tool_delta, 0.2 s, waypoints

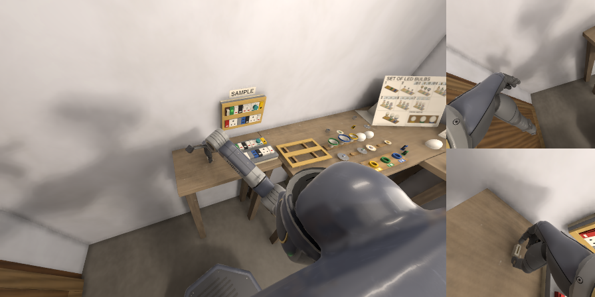R -73 561 505, 0 100 1, -34 -1 94, 21, tips 15 22 124, 15 72 125, 7 43 74, -10 40 66, -22 39 59. L -467 272 30, 0 100 0, 57 0 -82, 96, tips 15 12 123, 21 -106 124, 4 -106 125, -13 -107 122, -28 -104 102. Base. Head -35 45. Camera 586, 0 70 71, 100 0 0

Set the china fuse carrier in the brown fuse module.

R500501505498501497501t499500500i500500500m500500500r500500500l500500500 B500500500
